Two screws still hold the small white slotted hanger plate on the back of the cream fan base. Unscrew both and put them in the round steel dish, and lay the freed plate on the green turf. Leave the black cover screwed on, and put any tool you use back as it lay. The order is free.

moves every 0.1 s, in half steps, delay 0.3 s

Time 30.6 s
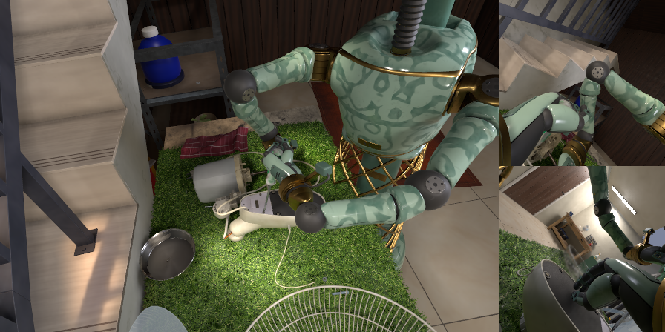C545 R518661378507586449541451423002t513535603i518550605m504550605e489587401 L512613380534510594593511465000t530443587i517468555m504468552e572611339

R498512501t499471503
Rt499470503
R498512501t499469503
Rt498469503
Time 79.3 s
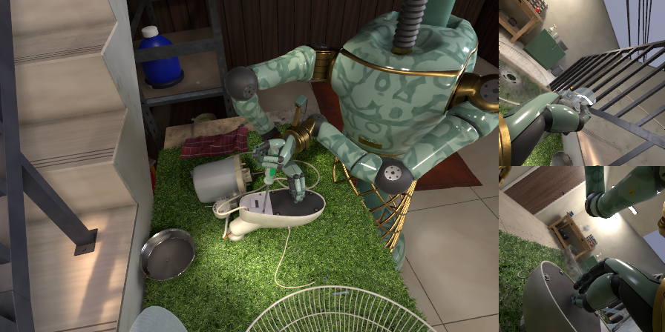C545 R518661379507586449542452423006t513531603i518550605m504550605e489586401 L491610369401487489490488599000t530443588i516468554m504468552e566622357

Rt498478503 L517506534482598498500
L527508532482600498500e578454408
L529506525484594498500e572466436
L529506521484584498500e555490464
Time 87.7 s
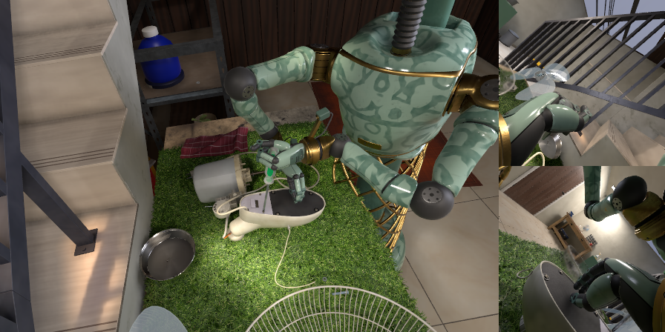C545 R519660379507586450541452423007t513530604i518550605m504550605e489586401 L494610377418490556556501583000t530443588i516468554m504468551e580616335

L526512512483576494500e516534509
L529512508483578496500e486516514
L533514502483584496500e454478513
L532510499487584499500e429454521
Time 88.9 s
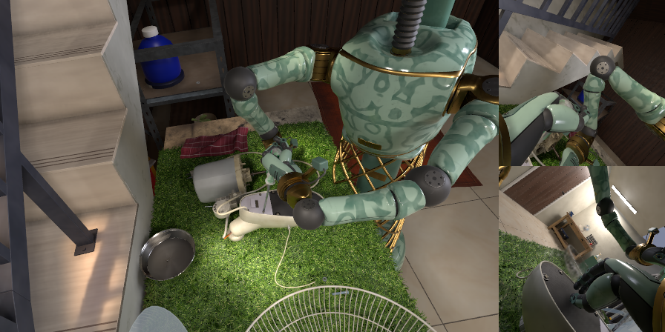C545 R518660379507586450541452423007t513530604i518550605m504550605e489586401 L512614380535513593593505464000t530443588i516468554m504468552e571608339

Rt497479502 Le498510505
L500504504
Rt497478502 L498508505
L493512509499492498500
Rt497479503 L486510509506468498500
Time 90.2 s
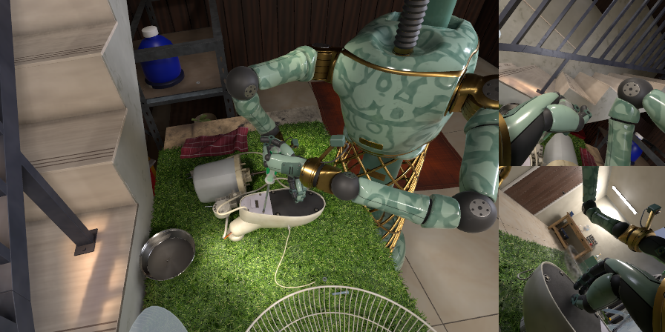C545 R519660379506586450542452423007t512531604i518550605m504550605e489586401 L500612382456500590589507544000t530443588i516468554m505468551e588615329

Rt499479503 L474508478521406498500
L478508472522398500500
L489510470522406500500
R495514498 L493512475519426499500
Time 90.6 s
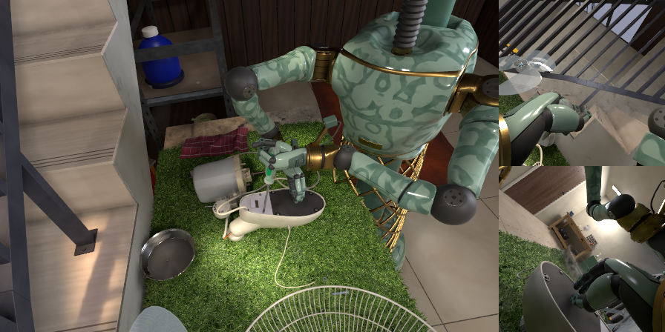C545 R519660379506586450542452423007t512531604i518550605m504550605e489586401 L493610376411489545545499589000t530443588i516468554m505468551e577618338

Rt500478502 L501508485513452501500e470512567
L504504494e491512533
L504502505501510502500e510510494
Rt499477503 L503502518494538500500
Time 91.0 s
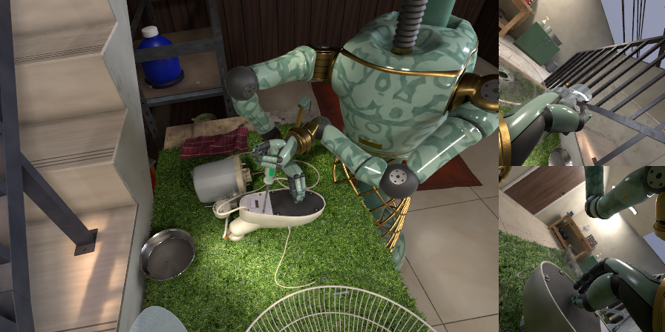C545 R519660379506586449542452423006t512531604i518550605m504550605e489586401 L491610369401487490492489599000t530443588i516468554m504468551e566622357

L505504524489566500500
Rt498478503 L512504532485590499500
L522506534482598498500
L529508532482598498500e574454418
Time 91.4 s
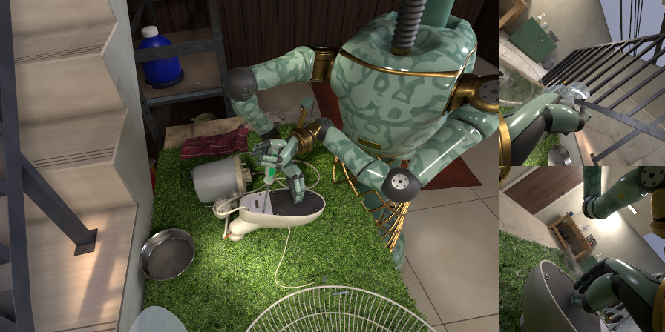C545 R518661379507586450541452423006t514531603i518550605m504550605e489586401 L491610372402487516517493598000t530443588i516468554m504468551e571623348

Rt498479503 L531506525484592498500e563470446
L530506516486584497500
Rt498480503 L528510513483578496500
L528514506483580494500e492520514
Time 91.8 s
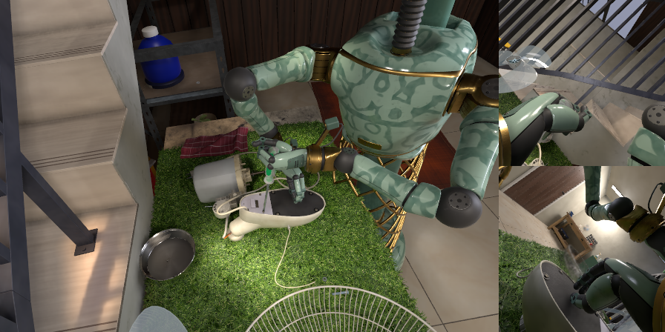C545 R518661379507586450541452423007t514531603i518550605m504550605e489586401 L497611380437494578578504563000t530443588i516468554m504468551e586614330

Rt498481504 L533512502483586496500e458484514
R497512499t498482504 L532508499487586499500e431460522
L526506496489574500500
Rt499482503 L521504494491560499500
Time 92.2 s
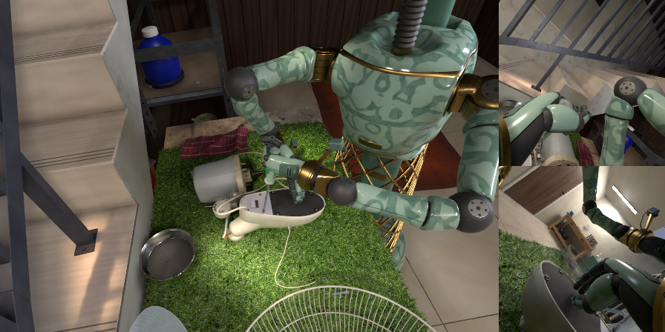C545 R519661379506586450542452423007t513530603i518550605m504550605e489586401 L506613382493507600600506506000t530443588i516468554m504468552e585615331

L509502496495534498500
Rt498480502 L503502503497512499500
R499512498 L503502503
Rt497479503
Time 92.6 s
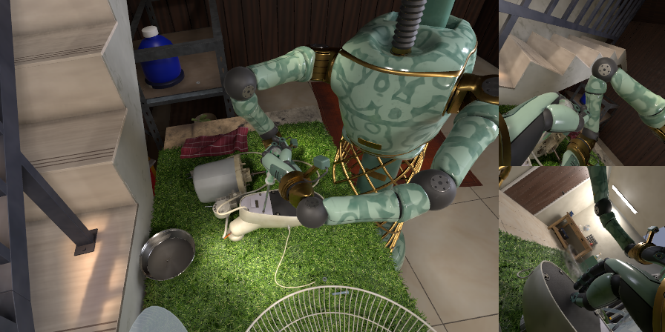C545 R518660379507586450541452423005t514532604i518550605m504550605e489586401 L511613380534513593593504465000t530443588i516468554m504468552e571608339

hold
Rt497479503 L500508506
L499512509501494502500
Rt498478502 L490510508504474500500
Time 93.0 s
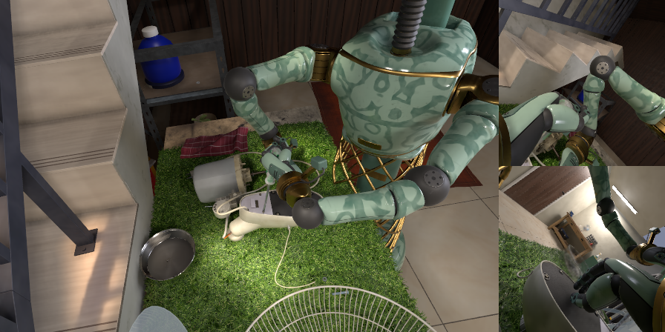C545 R518660379507586450541452423006t513531604i518550605m504550605e489586401 L511614380535513593593504464000t530443588i516468554m504468552e570608339

R497512497 L479508508510450498500
L472508506516428498500e580556467
L465508503518414497500e575562484
R496514500 L463504497521414498500
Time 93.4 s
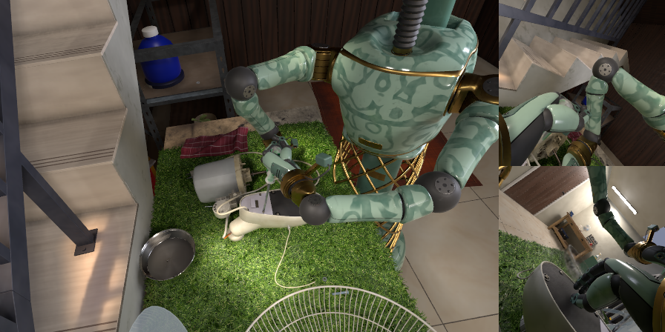C545 R519660379506586450542452423007t512530603i518550605m504550605e489586401 L509614382516512598598507483000t530443588i516468554m505468551e578611334

Rt499480503 L466502496522420502500
R493514498 L469502491522422502500e489484498
Rt500480503 L473504485522418502500
Rt499480503 L472506478522412500500
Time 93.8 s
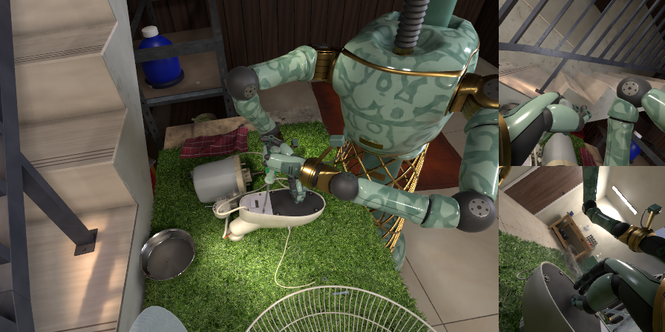C545 R519660379506586449542452423007t512530603i518550605m504550605e489586401 L500612382456500590589508544000t530443588i516468554m505468551e588615330

Rt499480503 L473506470523404500500
L478508466524398501500
L490510469522408502500
L495510476518428502500
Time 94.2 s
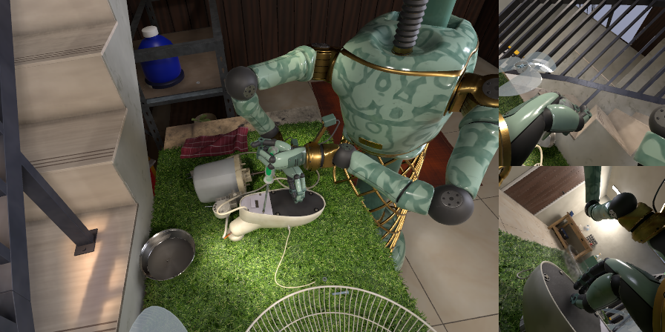C545 R519660379506586450542452423007t512530603i518550605m504550605e489586401 L493610376410489543543500590000t530443588i516468554m505468551e577620339

R495514498 L499508485511456502500
L502504493507482502500
R497514497 L503502503501512502500
L502502512496540501500
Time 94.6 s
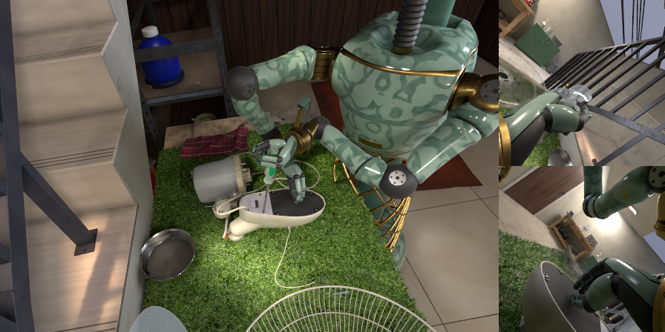C545 R519661379506586449542452423006t513531603i518550605m504550605e489586401 L491610369401487491492490599000t530443588i516468554m505468551e566623357

L509504522490568502500
R499512498 L512504532485590499500
L521506533482598498500
L523506527484596498500
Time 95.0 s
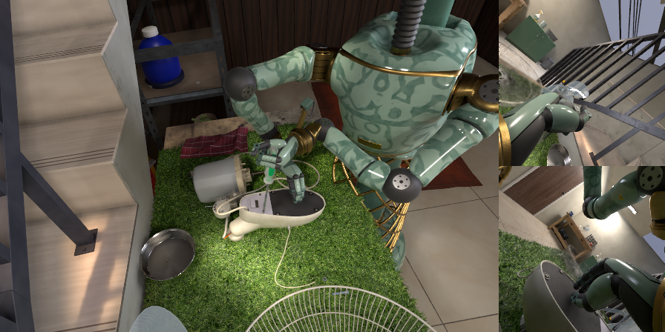C545 R518661379507586450541452423006t513532603i518550605m504550605e489586401 L492610373403487519519494598000t530443588i516468554m504468551e572622347

Rt498478503 L528506523484590498500
L531506518484582498500
L532510511484576498500
L532514505483578496500e494532517
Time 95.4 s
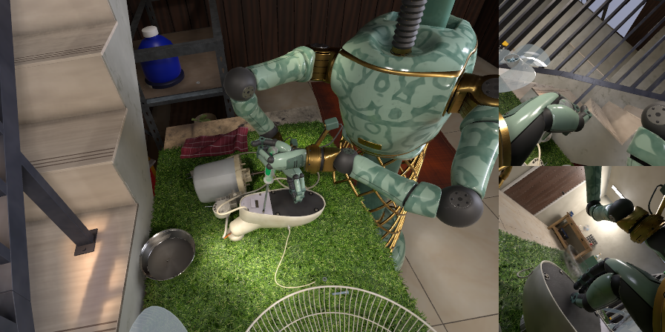C545 R518661379507586450541452423006t513531603i518550605m504550605e489586401 L497611381439494579579504562000t530443588i516468554m504468551e586613330

L530512501483584496500
L529508497487586499500
Rt499478503 L526506494489576498500
L522506496491558499500
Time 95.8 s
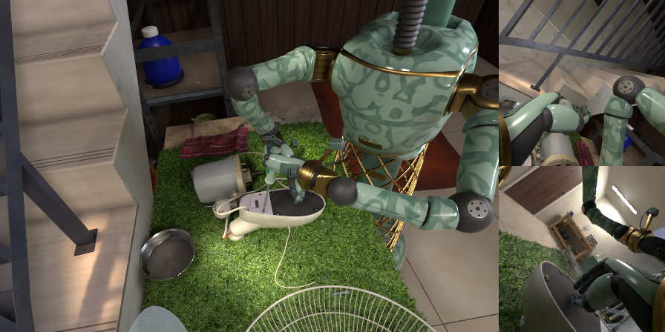C545 R519660379506586450542452423006t512531604i518550605m504550605e489586401 L506613382493507600600507506000t530443588i516468554m504468552e585617332

L513510499496532500500
L500512504499504498500
L488510509504474499500
L478508509510448498500
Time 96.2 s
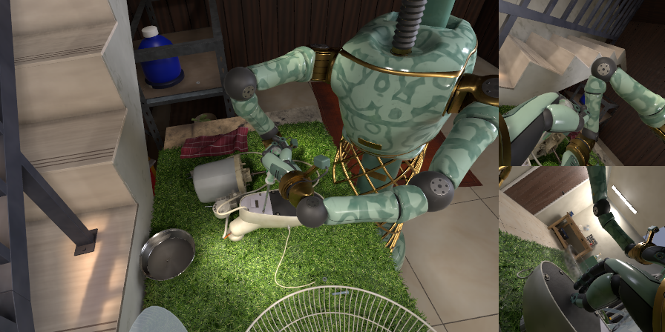C545 R518660379507586450541452423006t513531604i518550605m504550605e489586401 L512614381534513593593506465000t530443588i516468554m505468551e571610339

Rt499477502 L471506507516428498500e578552470
L467506504519418499500e571544479
R495514498 L466504500520418501500
L466502496522422500500
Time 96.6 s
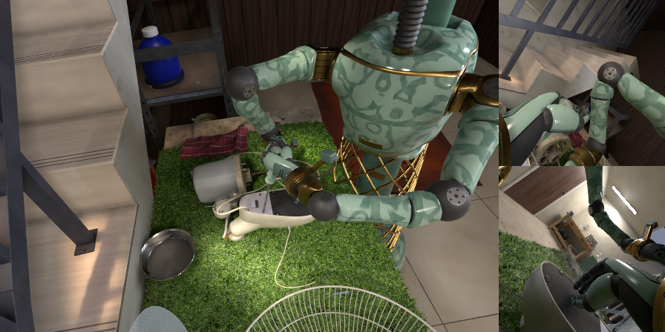C545 R519660379506586449542452423007t512531604i518550605m504550605e489586401 L507613383500509600600507499000t530443588i516468554m505468551e583617333

Rt499478503 L467502491522422500500
L469504486522416500500e466506522
Rt499479503 L474506478522410500500
Rt499479503 L477508474522404500500
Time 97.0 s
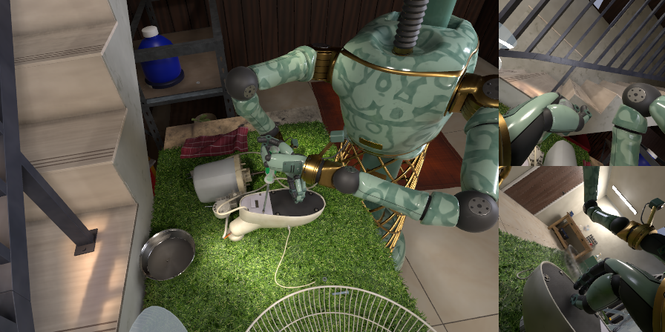C545 R519660379506586450542452423007t512530603i518550605m504550605e489586401 L498611381443497582582506557000t530443588i516468554m505468551e586614330

L478508470522400500500
Rt499480503 L489510470522410500500
L497510475518428502500
L501508485511454502500
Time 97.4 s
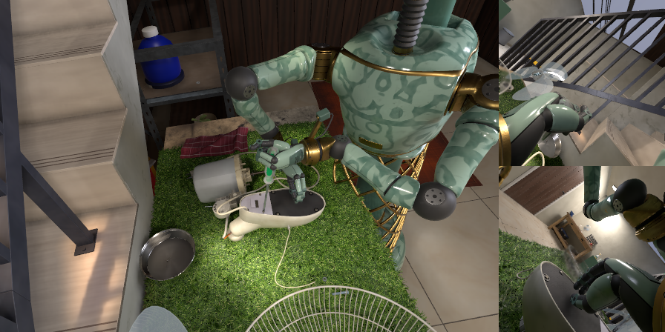C545 R519660379506586450542452423007t512530603i518550605m504550605e489586401 L491610373404487525525496597000t530443588i516468554m505468551e573623346

Rt500480503 L502504495
L504502505501512502500
L502502516494540500500
L505504524489568500500
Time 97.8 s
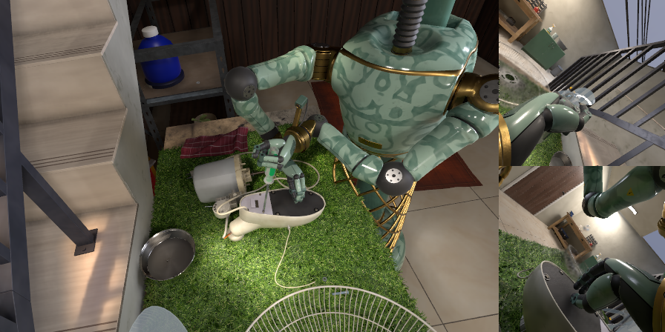C545 R519661379506586449542452423006t513531603i518550605m504550605e489586401 L491609369402487489490489599000t530443588i516468554m504468551e566624358

Rt498480503 L514504531485592499500
L522506534482600498500
L527506530482596498500
R499510498 L528506523484590498500
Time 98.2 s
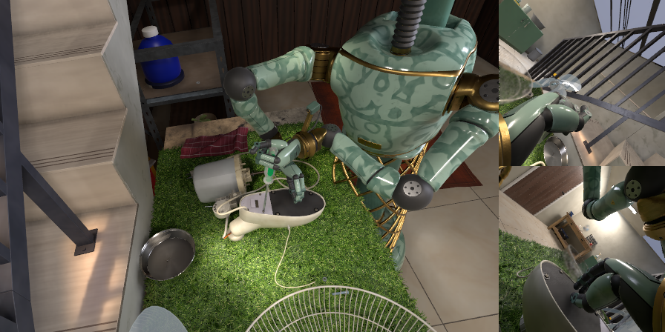C545 R518661379507586450541452423006t514531603i518550605m504550605e489586401 L492610375408488536537497593000t530443588i516468554m504468551e576621341

Rt498481503 L531508518484584498500
L530510512483578496500
L531516508481580495500e489522515
R498512501t498482503 L534516504481586496500e449478513
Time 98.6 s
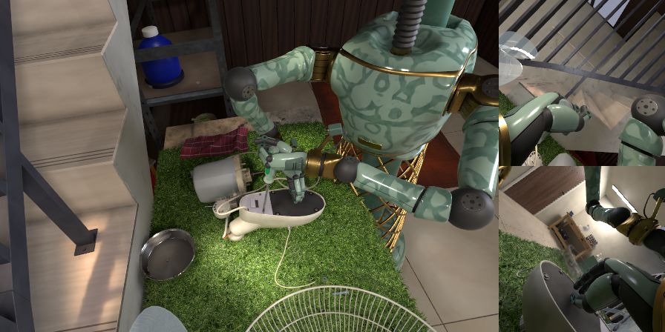C545 R518660379507586450541452423007t514530603i518550605m504550605e489585401 L499611382452496587587506549000t530443588i516468554m504468551e588615329

L532508499487586499500e427454522
Rt499483503 L524506491491574499500e418454538
R497514499 L517504494493554498500
R497512499 L509502501495528498500
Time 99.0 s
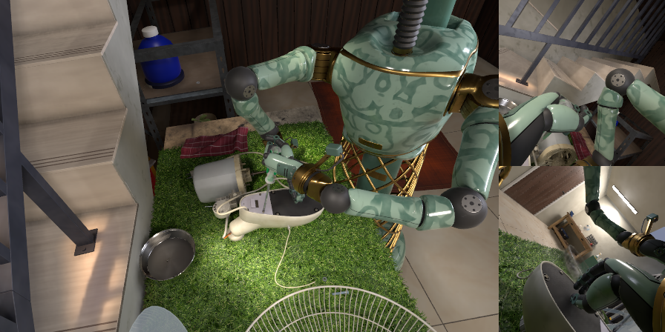C545 R519660379506586450542452423007t513531603i518550605m504550605e489586401 L508613382511510599599506488000t530443588i516468554m504468552e580612333

hold
L503502501500502500500
hold
L501504502
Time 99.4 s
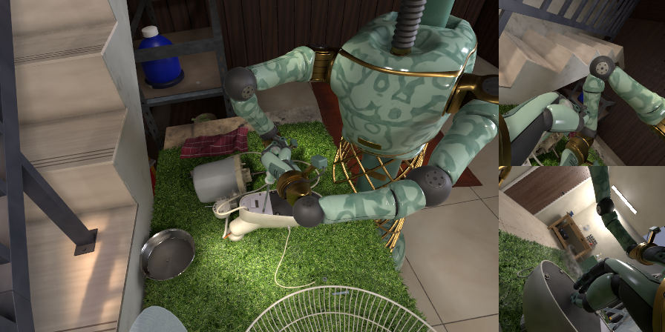C545 R518661379507586450541452423006t514532603i518550605m504550605e489586401 L511613381535514593593504464000t530443588i516468554m504468551e571608339

R499512498 L500508504
L500512504503492501500
L490510506506470500500
R497514499t498482503 L477508507512446498500
R497514497 L469508508516424498500e579558472
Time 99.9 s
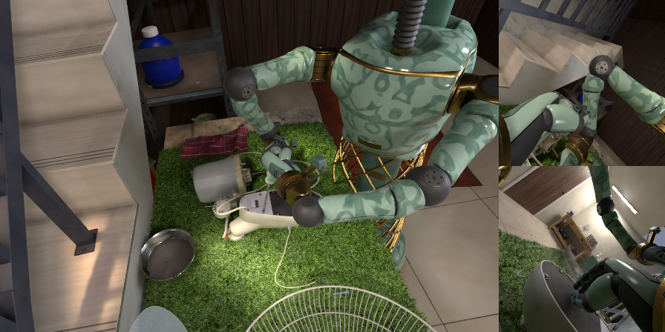C545 R518661379506586450542452423006t513532603i518550605m504550605e489586401 L511614382534514593593506465000t530443588i516468554m505468551e572608338

Rt499482504 L465506498521412498500e572562487
L464504495522416500500
R495516498 L467502491522424500500
L470502484524424501500e483484500
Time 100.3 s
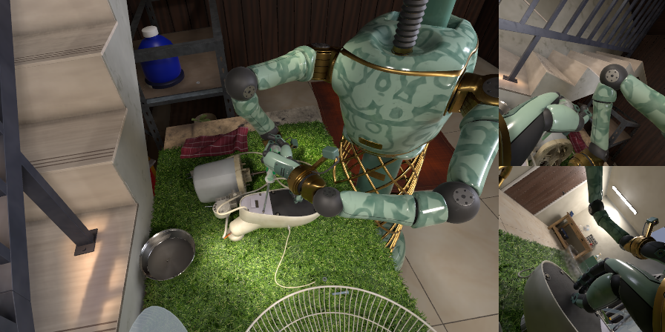C545 R519661379506586450542452423006t512532603i518550605m504550605e489586401 L505613384490508599599508509000t530443588i516468554m505468551e587617331

L471502479524418501500e461504521
R496514495t499479503 L474504476522410502500
Rt499478503 L474506471522404500500
Rt499476503 L478508466524398501500
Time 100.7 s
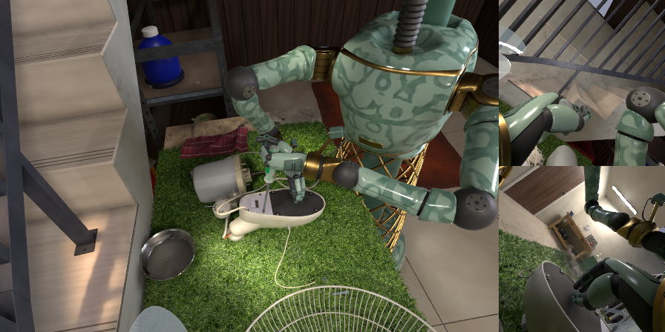C545 R519661379506586450542452423004t512533604i518550605m504550605e489586401 L497611381436495577576506564000t530443588i516468554m505468551e584615331

Rt499476503 L488508468522410502500
Rt499476503 L495510476518430502500
Rt499475503 L499508485511458502500
R497514497t499474503 L502502495
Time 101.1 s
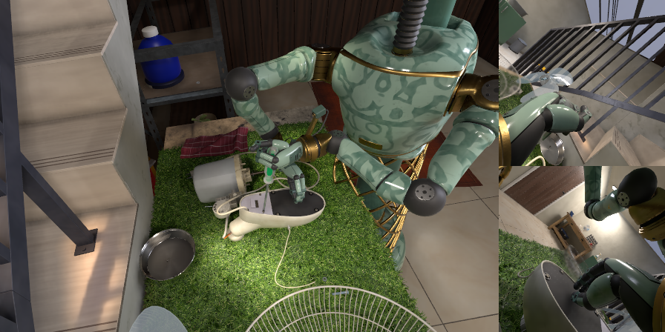C545 R519661379506586449542452423004t513533603i518550605m504550605e489586401 L491610372402487515515495599000t530443588i516468554m505468551e569623351

Rt498473503 L501502502501514502500
R497514499t498472503 L503502514494542502500
Rt498471503 L505504524489570500500
R497512499 L511504530485592499500
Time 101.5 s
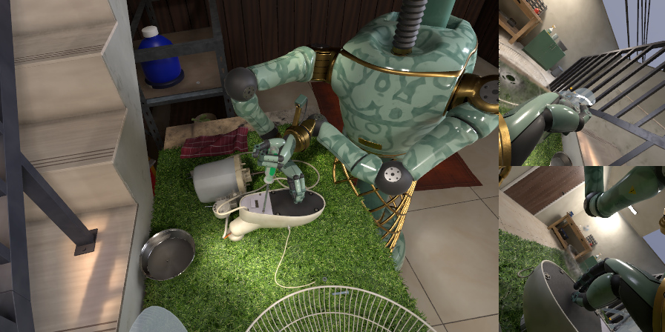C545 R518661379507586449541451423004t513533603i518550605m504550605e489586401 L491609369401487491493489599000t530443588i516468554m504468551e567623356

Rt497470502 L521506533483598500500
Rt497470502 L529506530483596500500
Rt497470502 L528506523484590498500
L525506516486580497500
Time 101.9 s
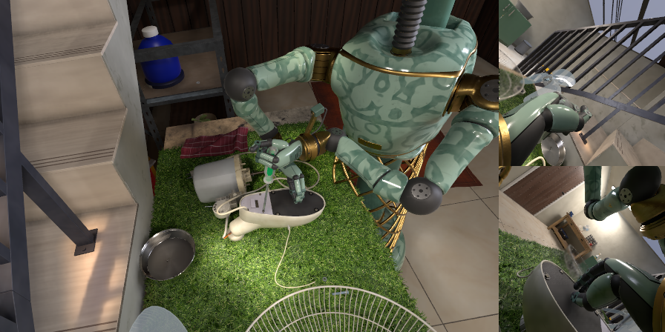C545 R518661378507586449541451423005t514533603i518550605m504550605e489586401 L493610376412489546547499588000t530443588i516468554m504468551e580617335

R497512503 L523510510485572495500e523544510
Rt497472503 L524514506483574494500e493530520
L529514504484584498500e458492518
R494514502t498473503 L530508499487586501500e429462523
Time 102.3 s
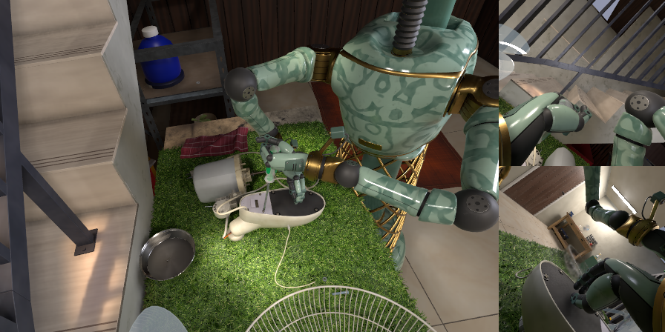C545 R519661378507586450541452423006t513531603i518550605m504550605e489586401 L501611382458498591590506542000t530443588i516468554m505468551e589617330

Rt498474503 L527500498487576501500e421452534
L522502496489558500500
R499512503 L513508501494530500500
Rt497474503 L503508503500502500500
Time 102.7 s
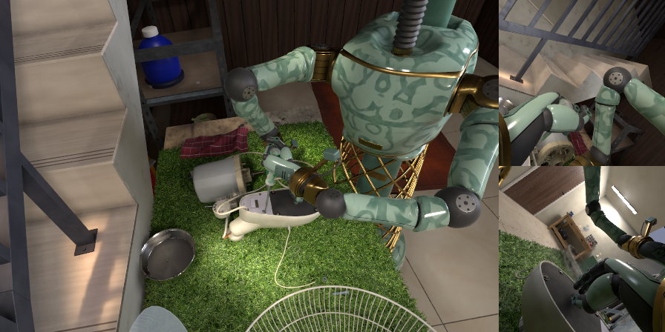C545 R518661378507586450541452423006t514531603i518550605m504550605e489586401 L509613382517510598598506483000t530443588i516468554m505468551e576611336

Rt497474503 L492506507504472500500
L478502510508446499500
Rt497475503 L471502509515426499500e577554471
L467502504517414500500e572560485
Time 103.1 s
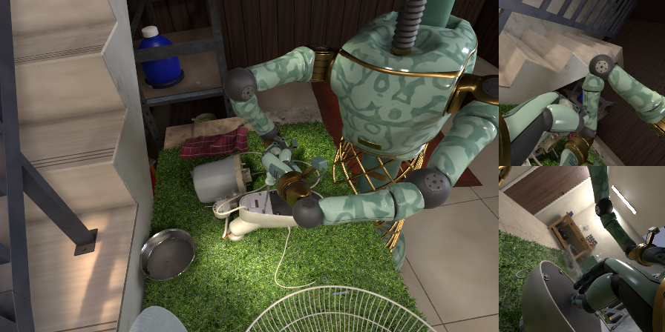C545 R519661378507586449541452423006t513531603i518550605m504550605e489586401 L511614382531513594595506468000t530443588i516468554m505468551e575611336

R494514502 L468498500518416502500
L473492496519422505500
Rt499476503 L471492492519424504500e485470493
L473494485518420502500
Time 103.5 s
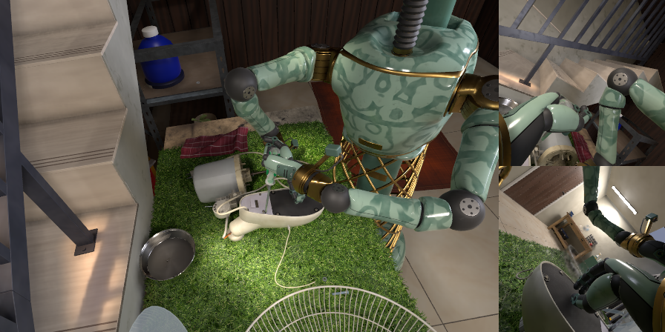C545 R519661378507586449542452423006t512531603i518550605m504550605e489586401 L503614383476504597597507524000t530443588i516468554m505468551e588618331

L474498478518412502500
L476498471518404502500
L480496465520400501500
L489498470518410502500
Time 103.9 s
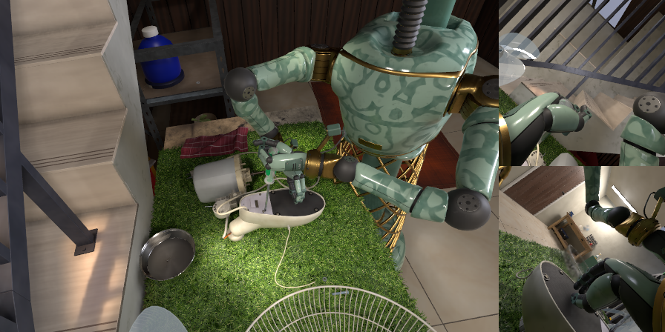C545 R519661378507586450541452423006t513532603i518550605m504550605e489586401 L495612379425491566566502575000t530443588i516468554m505468551e581617335

L496500478513428501500
L501496485509454501500
L503492492
L503492503498514501500e514512486
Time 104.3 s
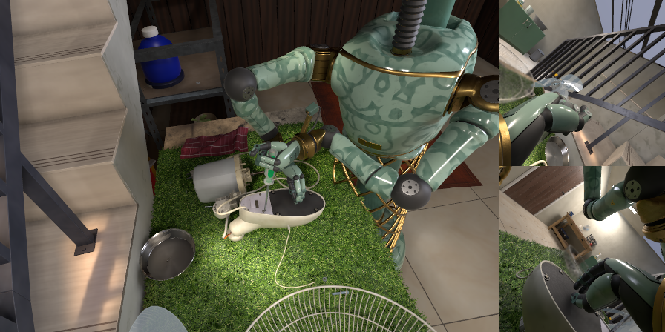C545 R519661378507586449541452423006t513532603i518550605m504550605e489586401 L491611371401486502504491600000t530443588i516468554m505468551e567623355

L504496511494542500500e533514453
L509500522487568501500e552496418
L513504534481590501500e569472394
L519504533480598499500e574454397
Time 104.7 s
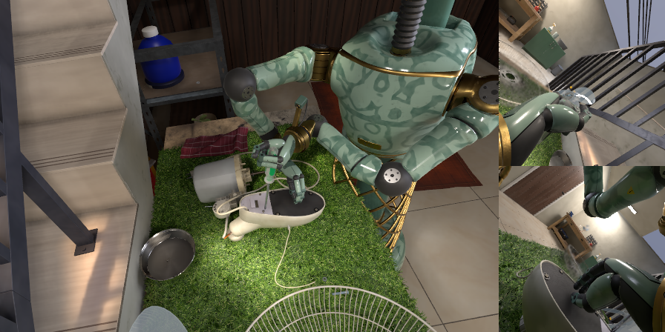C545 R518661378507586449541451423005t513532603i518550605m504550605e489586401 L491610370401486498500490599000t530443588i516468554m505468551e569625353

L525504527482596498500e567450419
Rt498476503 L526504522484590498500e557464446
L527506515484584498500
L527508509483580496500
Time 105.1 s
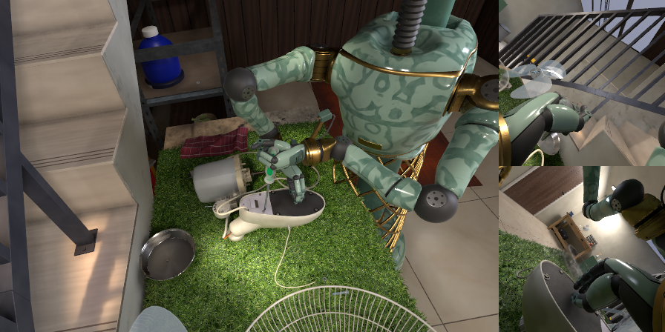C545 R518661378507586449541452423005t513532603i518550605m504550605e489586401 L495610379421490561561502579000t530443588i516468554m505468551e584617332

L529514504481582495500e483506511
L531514503481588496500e449470513
L530504501485584499500e425448522
Rt498477504 L528500494487572501500
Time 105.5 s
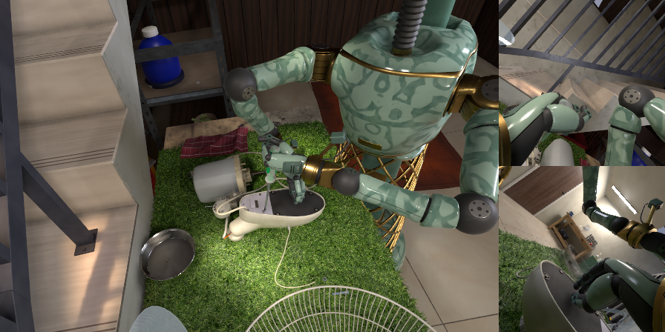C545 R518661378507586450542452423005t513532603i518550605m504550605e489586401 L503612382473502596596506527000t530443588i516468554m505468551e587617331

L521500492491552499500
L512502498496524500500
hold
hold
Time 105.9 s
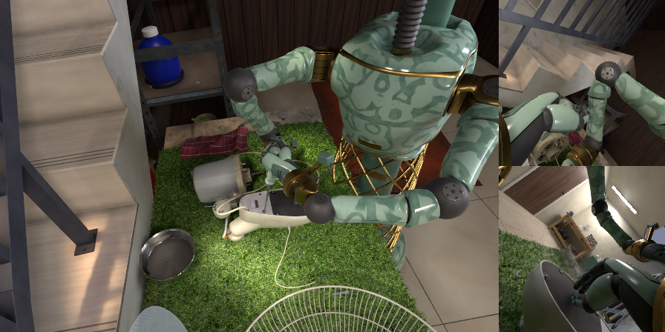C545 R518661378507586450541452423005t513532603i518550605m504550605e489586401 L510613381530512595595506470000t530443588i516468554m505468551e572608338

hold
Rt497475503 L501498502
L501494502
Rt497474503 L501494504
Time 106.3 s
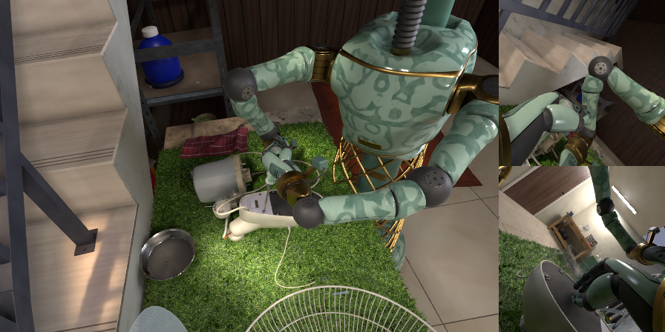C545 R518661378507586449541452423005t513533603i518550605m504550605e489586401 L512613381535513593593506464000t530443588i516468554m505468551e571608339

L500498504
L500500504
Rt497473502 L500502506
hold
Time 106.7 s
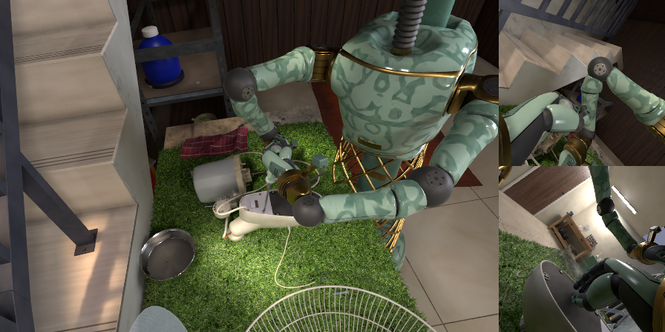C545 R518661378507586449541452423005t513533603i518550605m504550605e489586401 L512612381535513593593505464000t530443588i516468554m505468551e571607338

Rt497472502
hold
hold
Rt497474503 L500500500
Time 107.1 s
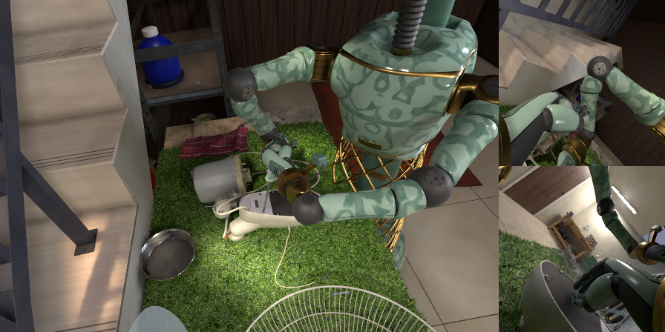C545 R518661378507586450541452423006t513532603i518550605m504550605e489586401 L511613382535513593593505464000t530443588i516468554m505468551e571607338

L497500499
Rt497475503 L497502499
Rt497476504 L498504501
L501504502
Rt497477504 L501506502
